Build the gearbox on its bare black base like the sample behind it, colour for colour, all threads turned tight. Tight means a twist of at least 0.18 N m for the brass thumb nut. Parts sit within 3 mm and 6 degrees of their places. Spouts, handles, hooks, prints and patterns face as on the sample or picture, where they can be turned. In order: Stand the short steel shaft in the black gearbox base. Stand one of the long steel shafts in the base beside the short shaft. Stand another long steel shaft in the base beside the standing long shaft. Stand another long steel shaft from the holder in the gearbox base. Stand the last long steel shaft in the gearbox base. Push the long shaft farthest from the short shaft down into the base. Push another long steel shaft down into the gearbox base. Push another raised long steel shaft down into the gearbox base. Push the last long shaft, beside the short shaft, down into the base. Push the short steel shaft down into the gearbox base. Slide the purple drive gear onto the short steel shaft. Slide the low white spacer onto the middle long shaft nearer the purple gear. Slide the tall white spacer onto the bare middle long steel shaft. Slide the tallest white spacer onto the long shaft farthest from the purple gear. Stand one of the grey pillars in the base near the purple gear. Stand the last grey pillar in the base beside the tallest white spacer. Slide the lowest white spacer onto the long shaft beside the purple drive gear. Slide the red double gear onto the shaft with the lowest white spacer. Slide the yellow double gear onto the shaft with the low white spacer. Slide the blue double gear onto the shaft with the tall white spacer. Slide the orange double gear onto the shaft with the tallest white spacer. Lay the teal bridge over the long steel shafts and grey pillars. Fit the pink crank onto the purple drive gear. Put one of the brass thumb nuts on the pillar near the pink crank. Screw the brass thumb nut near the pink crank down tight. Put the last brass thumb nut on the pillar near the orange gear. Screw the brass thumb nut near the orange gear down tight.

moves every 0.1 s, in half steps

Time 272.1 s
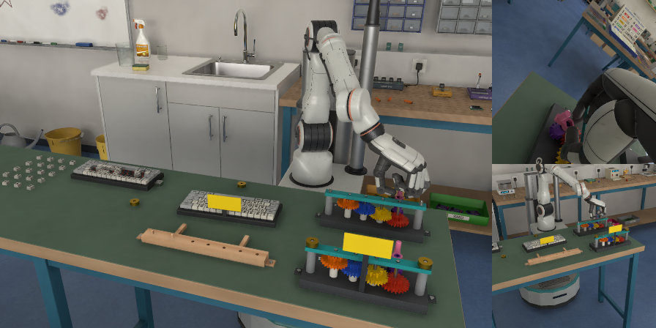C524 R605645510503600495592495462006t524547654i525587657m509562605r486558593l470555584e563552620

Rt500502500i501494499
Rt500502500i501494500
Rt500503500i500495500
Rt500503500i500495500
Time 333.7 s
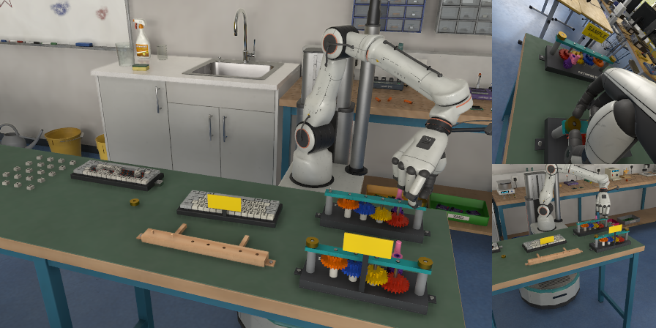C524 R614642497501600500426500433009t517545654i525586657m509564589r486561579l469559572e575555607

hold
R498500505501504502500
hold
Rt511518492i503483491
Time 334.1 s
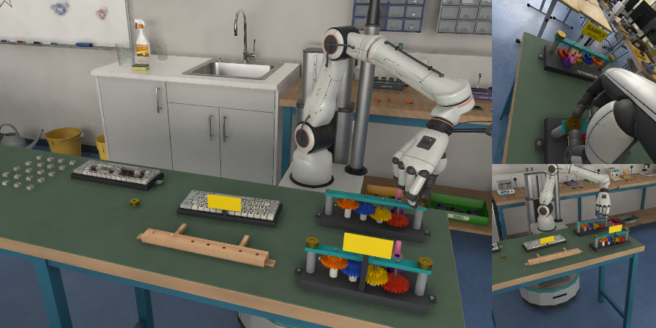C524 R614642497500600501425500433009t518545654i526586657m509564589r486561579l469559572e576555606

Rt509514495i503487494
Rt503505498i501495498
Rt500499500i499500500
Rt500498500i499501500
Rt500498500i499502500
Rt501497500i500502500
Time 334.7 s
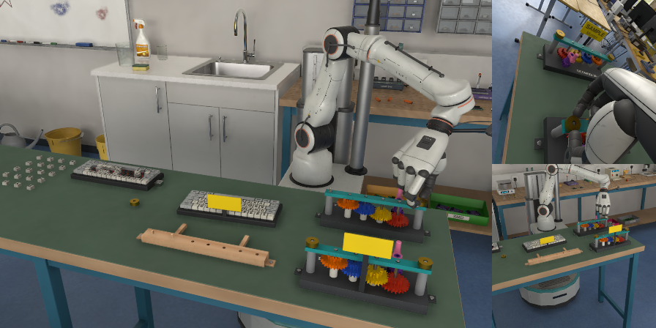C524 R614642498500600500425500434013t517543654i525589657m509564589r486561579l469559572e576555606

Rt501495500i499505499m500499502r500499502l500499502
Rt504497500i500505499m500499508
Rt505499501m500497510r500497509l500499506
Ri500501500m500499510r500498506l502496506
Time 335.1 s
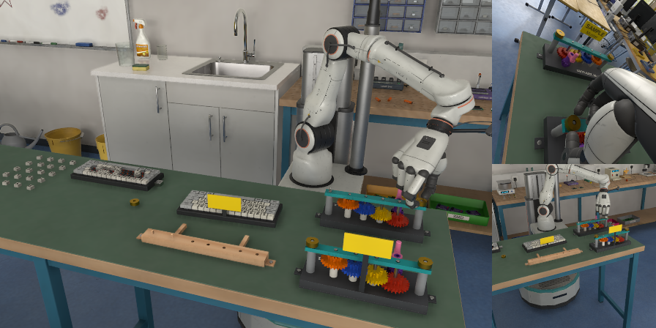C524 R614643498500600500425500434018t522539655i524594656m509561598r486558585l469558576e576555606

Rt503501500i500499500m500500507r500496506l501498508
Rm500501505r500498505
Rl500501504
Rl501500502
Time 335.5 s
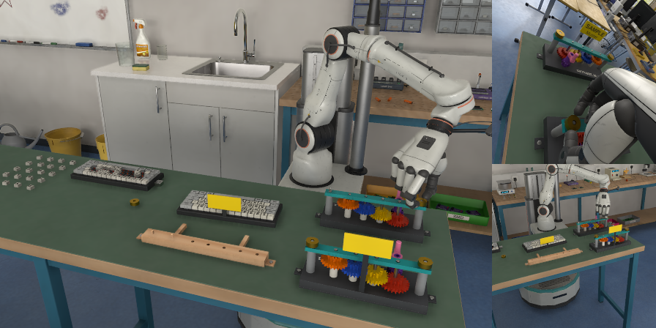C524 R614643498500600500425500434017t524540654i524594656m509562605r486556592l470556584e576555606

Rm500500501r500501502
hold
Rr500501502l500500501
R496486502t500496500i499503500
R492462502
R472448507499496498500
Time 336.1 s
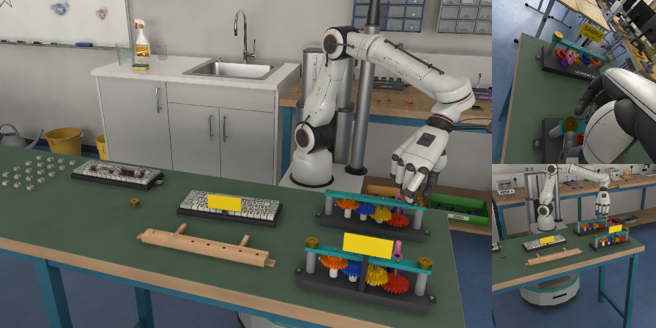C524 R613639498500600500425500434021t524537654i524596656m509562605r486557594l470556585e576555607

R438454515500490500500
R411472519500488500500
R399490521500488500500
R396500525498488501500
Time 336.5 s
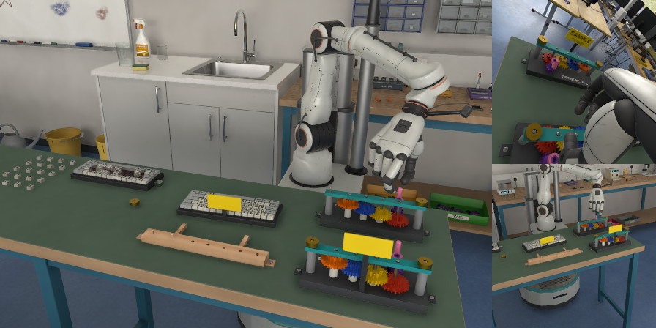C524 R596633501500600500430500428022t524536654i524597656m509562605r486557594l470556585e566552619

R394504526498486501500
R395504523498486501500
R395504523499488503500
R395504523499488503500
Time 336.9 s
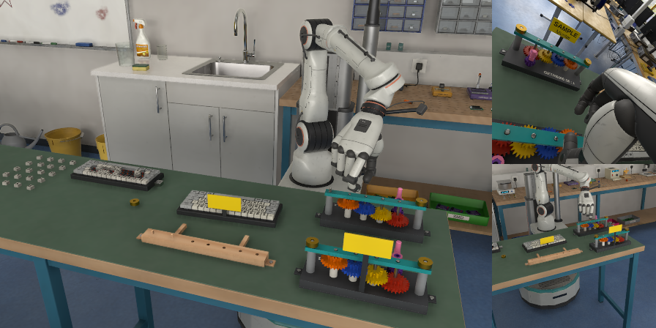C524 R573634506501600500439500421022t524536654i524597656m509562605r486557594l470556585e560552634

R395504523499488503500
R395504523499488503500
R393504524499486503500
R395504523499486503500
